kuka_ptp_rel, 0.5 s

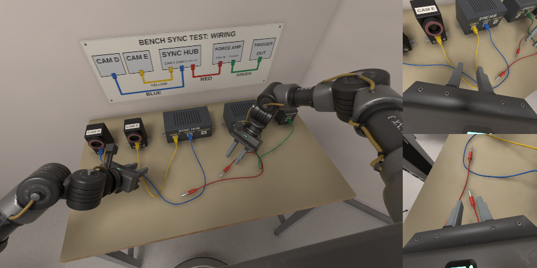R joints 77 33 -115 70 -49 41 -168, 501 -217 72, -33 57 -75, 86 51 0, 33. L joints 31 36 -48 126 -57 -55 -91, 481 123 148, 58 -41 -71, -58 -82 0, 32. Torso joints 816. Base. Camera 126 -15 726, 62 -13 -78, -20 -98 0

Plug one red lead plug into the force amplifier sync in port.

R: PTP_REL {A1 1.43, A2 -3.15, A3 -4.98, A4 -2.40, A5 2.07, A6 3.38, A7 -0.90}
L: PTP_REL {A1 0.06, A2 0.05, A3 0.04, A4 -0.05, A5 -0.05, A6 0.14, A7 0.05}
